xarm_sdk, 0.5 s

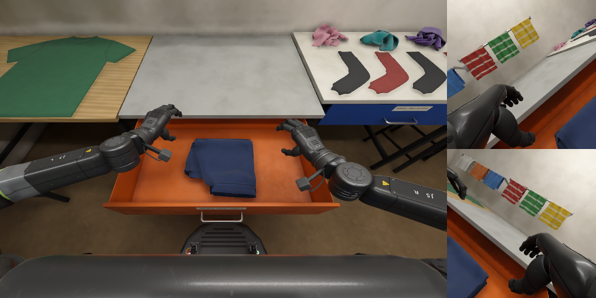R 413 -200 240, 55 27 -79, 76 23 61, 61, tips 15 8 125, 21 85 126, 4 84 125, -12 84 121, -26 83 111. L 471 171 241, 48 -21 -85, -83 21 -52, 70, tips 15 -5 124, 21 -89 125, 4 -89 125, -13 -90 122, -27 -88 109. Base. Head 0 54. Camera 99 -1 695, 52 0 -85, 0 -100 0
right.set_servo_cartesian([412.9, -199.9, 240.5, 142.6, -4.7, 110.4])
right.set_gripper_position(542)
right.move_thumb(15.1, 8.5, 124.5)
right.move_index(20.7, 85.3, 125.6)
right.move_middle(4.0, 84.1, 125.3)
right.move_ring(-12.4, 84.2, 121.4)
right.move_little(-26.3, 83.0, 110.8)
left.set_servo_cartesian([471.1, 170.9, 240.7, -148.4, -4.0, -106.9])
left.set_gripper_position(616)
left.move_thumb(14.9, -4.7, 124.2)
left.move_index(20.9, -89.2, 125.4)
left.move_middle(4.0, -89.3, 125.1)
left.move_ring(-12.6, -89.9, 121.8)
left.move_little(-26.8, -88.1, 109.4)
base.move(0.0, 0.0, 0.0)
head.move(0.1, 54.4)

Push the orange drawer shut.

right.set_servo_cartesian([322.4, -234.8, 233.1, 133.9, -5.4, 116.6])
right.set_gripper_position(400)
right.move_thumb(15.2, 16.1, 124.5)
right.move_index(20.6, 76.5, 125.6)
right.move_middle(4.1, 74.2, 125.3)
right.move_ring(-12.4, 74.4, 121.4)
right.move_little(-27.2, 90.8, 108.8)
left.set_servo_cartesian([471.2, 171.0, 240.4, -148.5, -4.0, -106.9])
left.move_thumb(14.9, -5.1, 124.1)
left.move_middle(4.0, -88.9, 125.5)
left.move_ring(-12.6, -90.1, 121.8)
left.move_little(-27.5, -91.3, 107.9)
head.move(0.1, 54.3)
